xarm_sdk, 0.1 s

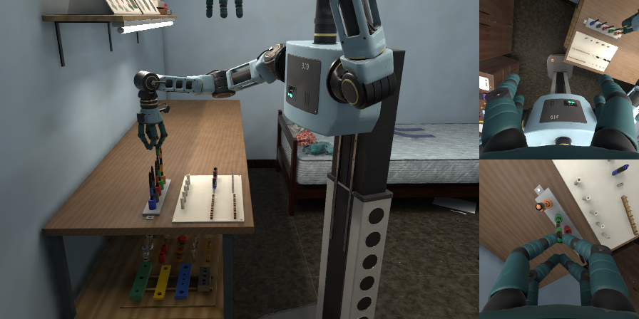R 503 -357 184, -2 1 -100, -60 80 1, 4, tips 19 -9 130, 19 11 130, -19 5 131, -19 -5 131. L 348 17 620, 0 0 -100, 0 -100 0, 112, tips 19 66 131, 19 -66 131, -19 -66 131, -19 66 131. Base. Camera 635 983 614, -30 -89 -35, -95 32 0
right.set_servo_cartesian([502.8, -356.7, 183.8, 179.2, -0.5, -143.2])
right.set_gripper_position(32)
right.move_thumb(18.6, -9.4, 130.3)
right.move_index(18.6, 11.0, 130.4)
right.move_middle(-18.6, 5.2, 131.3)
right.move_ring(-18.6, -4.8, 131.2)
left.set_servo_cartesian([348.1, 17.2, 619.7, -179.9, 0.1, 0.0])
left.set_gripper_position(850)
left.move_thumb(18.6, 66.1, 131.0)
left.move_index(18.6, -66.1, 131.0)
left.move_middle(-18.6, -66.1, 131.0)
left.move_ring(-18.6, 66.1, 131.0)
base.move(0.0, 0.0, 0.0)

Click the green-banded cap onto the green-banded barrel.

right.set_servo_cartesian([503.0, -357.4, 160.8, 179.1, -0.5, -143.1])
right.set_gripper_position(0)
right.move_thumb(18.6, 6.6, 122.6)
right.move_index(18.6, -13.5, 116.6)
right.move_middle(-18.6, -21.2, 114.5)
right.move_ring(-18.6, 20.4, 114.6)
left.set_servo_cartesian([348.1, 17.1, 619.7, -179.9, 0.2, 0.0])
